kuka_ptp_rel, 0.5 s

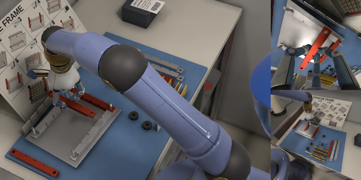R joints -12 41 -31 87 24 59 66, 576 -74 907, 0 1 -100, -2 -100 -1, 13, tips 0 -22 147, 7 8 143, -7 8 144. Torso joints 503. Base. Camera 6 505 1912, 31 -55 -78, -88 -48 -2

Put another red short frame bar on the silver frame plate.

PTP_REL {A1 -10.47, A2 0.03, A3 1.27, A4 2.34, A5 0.76, A6 -2.83, A7 12.18}
GRIP(0.0)
SET_thumb({thumb_x 0.0, thumb_y -1.0, thumb_z 0.2})
SET_index({index_x -9.8, index_y 4.6, index_z -4.6})
SET_middle({middle_x 9.5, middle_y 3.5, middle_z -4.7})
